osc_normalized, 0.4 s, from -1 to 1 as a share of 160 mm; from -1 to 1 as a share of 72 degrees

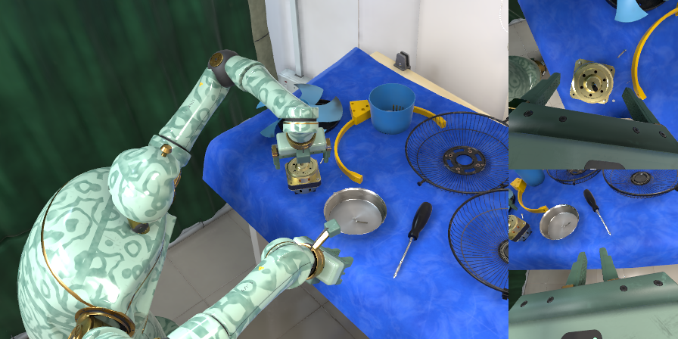R 670 -7 147, 43 60 -68, 82 -58 0, 24. L 553 328 97, -9 34 -94, 97 22 -1, 110. Camera 741 -851 1253, -18 69 -70, 98 14 -12

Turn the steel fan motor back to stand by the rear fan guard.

[0.000, 0.000, 0.000, 0.000, 0.000, 0.000, 0.57, -0.001, 0.000, -0.033, 0.000, 0.000, 0.000, -1.00]
